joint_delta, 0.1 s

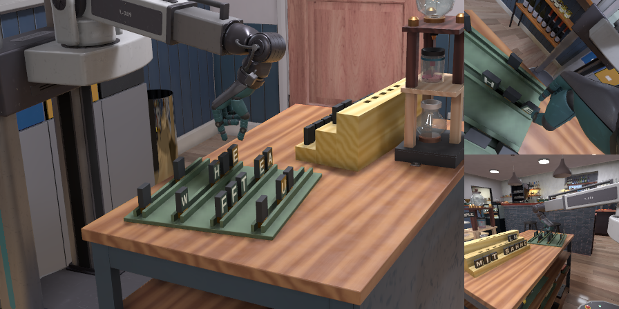R joints 14 82 134 -10 -111 161, 551 -166 100, 10 1 -99, -99 -7 -10, 10, tips 15 27 122, 15 67 123, 6 37 87, -9 31 78, -18 32 70. Torso joints 700. Camera 1322 -1744 664, -42 85 -33, 90 42 -5

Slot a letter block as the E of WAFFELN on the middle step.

R500490503500510501495t500506500i500499500m500499500r500500499l501501500
